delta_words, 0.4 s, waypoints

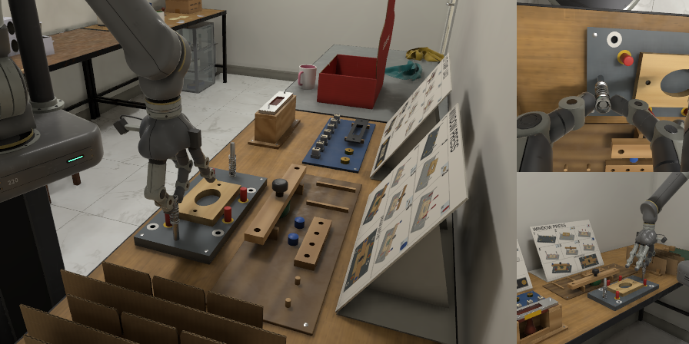R -154 443 734, 1 100 5, 34 -5 94, 15, tips 0 -20 175, 30 107 171, 0 18 177, -30 101 174. Base. Camera 1364, 1 46 89, 100 -2 0

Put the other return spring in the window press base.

R down 37 tipaway 0 close 14t500506498i500501499m500490496r500506496 B500500500
